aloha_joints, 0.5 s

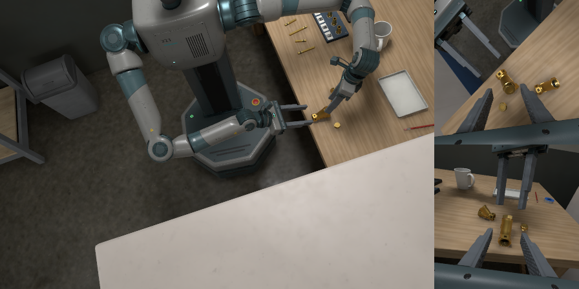R joints 60 -4 -97 97 42 -25 20, 371 395 63, -8 91 -41, 100 9 0, 60. L joints -30 68 36 119 97 -94 -102, 362 490 96, 4 -39 -92, -86 45 -23, 59. Torso joints 710. Camera 1033 223 1446, -40 -13 -91, 14 97 -20
[-0.516, 1.187, 0.632, 2.077, 1.688, -1.641, -1.773, 0.46, 1.055, -0.073, -1.695, 1.690, 0.741, -0.430, 0.342, 0.47, 0.710]

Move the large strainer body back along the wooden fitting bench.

[-0.510, 1.509, 0.407, 2.337, 1.470, -1.511, -0.788, 0.50, 1.112, 0.038, -1.666, 1.857, 0.757, -0.478, 0.381, 0.47, 0.710]
